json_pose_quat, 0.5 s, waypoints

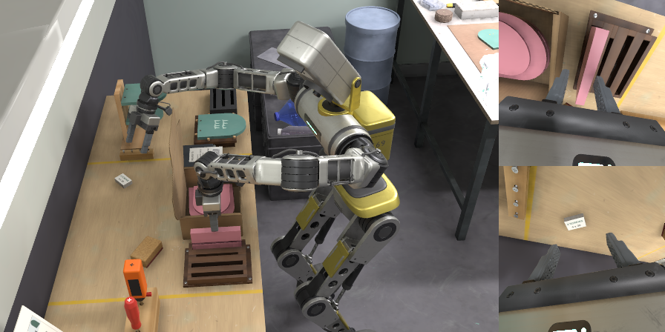R 607 -320 139, 42 20 -88, -41 91 1, 77. L 460 107 122, 0 -1 -100, 28 96 -1, 42. Base. Camera 699 1245 1277, -23 -74 -64, -94 33 -4
{"right": {"position": [0.607, -0.320, 0.139], "rotation": [0.235, -0.204, 0.949, 0.054], "gripper": 0.077}, "left": {"position": [0.460, 0.107, 0.122], "rotation": [0.000, 0.142, 0.990, -0.003], "gripper": 0.042}, "base": [0.000, 0.000, 0.000]}

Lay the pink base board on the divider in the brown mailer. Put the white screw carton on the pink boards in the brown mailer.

{"right": {"position": [0.669, -0.310, 0.052], "rotation": [0.239, -0.208, 0.947, 0.053]}, "left": {"position": [0.462, 0.119, 0.116], "rotation": [0.000, 0.139, 0.990, -0.002]}}
